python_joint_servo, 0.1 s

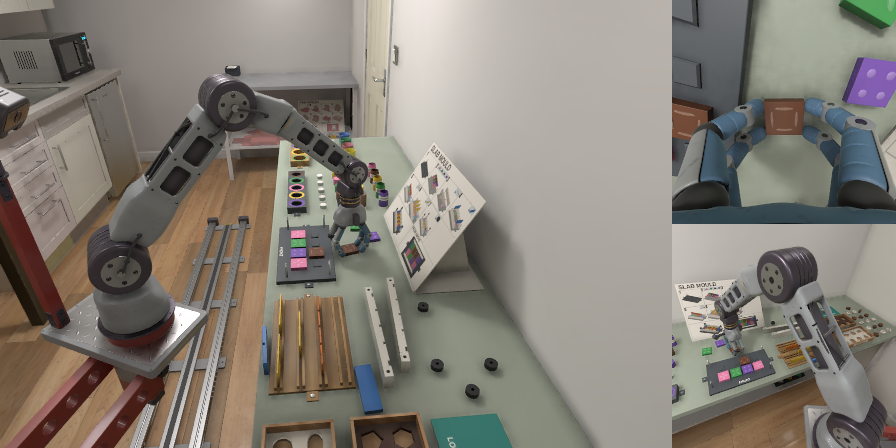R joints 41 38 94 0 48 6, 765 -392 15, 0 0 -100, 68 -73 0, 43, tips 18 -29 147, 18 30 146, -18 30 146, -18 -30 146. Torso joints 296. Base. Camera -228 -739 708, 80 32 -50, 36 -93 -1
arm.servo_j([0.715, 0.660, 1.642, 0.000, 0.842, 0.106])
arm.gripper.move(0.043)
arm.move_thumb(0.018, -0.029, 0.147)
arm.move_index(0.018, 0.030, 0.146)
arm.move_middle(-0.018, 0.030, 0.146)
arm.move_ring(-0.018, -0.030, 0.146)
torso.move(0.296)
base.move(0.000, 0.000, 0.000)

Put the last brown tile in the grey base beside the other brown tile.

arm.servo_j([0.712, 0.650, 1.642, 0.000, 0.853, 0.108])
arm.gripper.move(0.026)
arm.move_thumb(0.018, -0.020, 0.145)
arm.move_index(0.018, 0.017, 0.144)
arm.move_middle(-0.018, 0.018, 0.144)
arm.move_ring(-0.018, -0.018, 0.144)
